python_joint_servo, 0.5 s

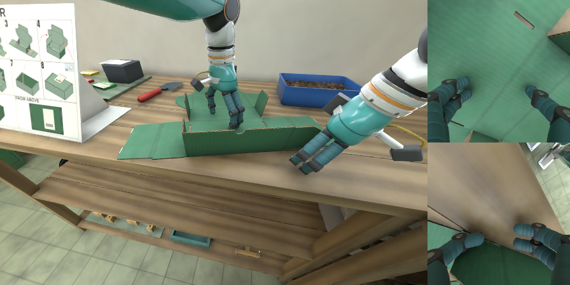R joints 72 66 -83 117 66 -53 -63, 426 -174 12, 21 23 -95, -72 69 1, 40, tips 0 -29 130, 12 28 131, -12 28 131. L joints 87 20 -79 53 84 -73 -89, 569 8 20, 7 -5 -100, 77 63 2, 85, tips 0 51 146, 12 -52 145, -12 -50 147. Torso joints 478. Base. Head 4 40. Camera 191 6 240, 76 5 -65, 7 -100 0
right.servo_j([1.255, 1.158, -1.456, 2.034, 1.150, -0.923, -1.106])
right.gripper.move(0.040)
right.move_thumb(0.000, -0.029, 0.130)
right.move_index(0.012, 0.028, 0.131)
right.move_middle(-0.012, 0.028, 0.131)
left.servo_j([1.517, 0.345, -1.379, 0.928, 1.460, -1.271, -1.561])
left.gripper.move(0.085)
left.move_thumb(0.000, 0.051, 0.146)
left.move_index(0.012, -0.052, 0.145)
left.move_middle(-0.012, -0.050, 0.147)
torso.move(0.478)
base.move(0.000, 0.000, 0.000)
head.move(0.072, 0.705)

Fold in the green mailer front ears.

right.servo_j([1.341, 1.115, -1.497, 1.873, 1.399, -0.892, -1.589])
right.move_thumb(0.000, -0.030, 0.130)
right.move_middle(-0.012, 0.027, 0.131)
left.servo_j([1.506, 0.331, -1.387, 0.909, 1.445, -1.252, -1.556])
left.gripper.move(0.083)
left.move_thumb(0.000, 0.051, 0.145)
left.move_index(0.012, -0.049, 0.148)
torso.move(0.476)
head.move(0.071, 0.703)
